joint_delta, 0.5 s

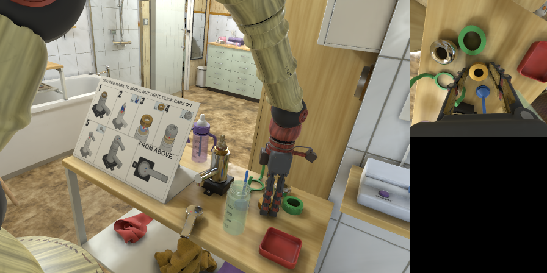R joints -10 29 33 77 0 40 -130, 653 112 21, 0 0 -100, -64 -77 0, 57. Torso joints 253. Camera 141 -273 503, 52 74 -43, 84 -54 8

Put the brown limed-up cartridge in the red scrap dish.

R499465485513499536504483
